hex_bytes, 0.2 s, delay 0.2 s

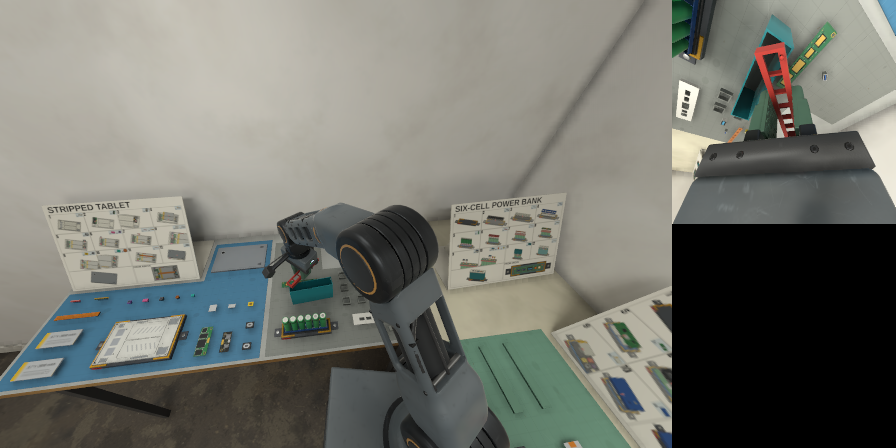R -107 593 411, 0 100 1, -81 -1 58, 22. Base. Camera 1530, 0 69 72, 100 0 0

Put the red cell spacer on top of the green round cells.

915641828806804B3CFFA800800800
